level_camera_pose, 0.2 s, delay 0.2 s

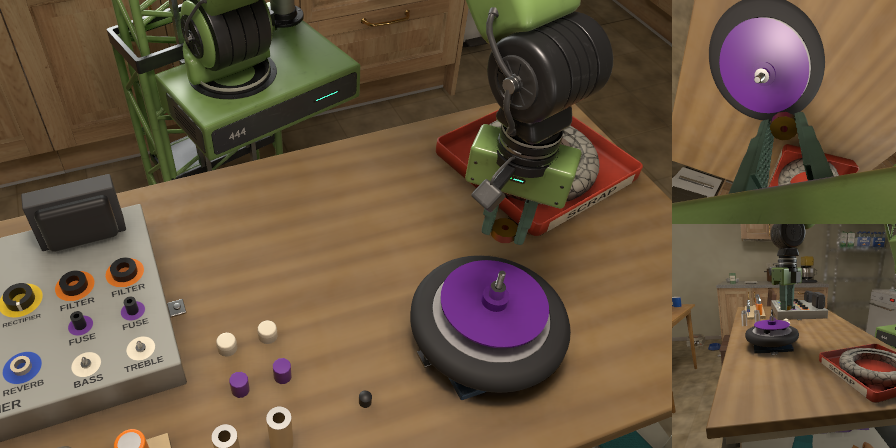R 208 624 570, 0 100 1, -91 0 40, 29. Base. Camera 769, 0 73 68, 100 0 0
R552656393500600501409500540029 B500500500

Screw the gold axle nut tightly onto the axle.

R550653379500600500401500483000
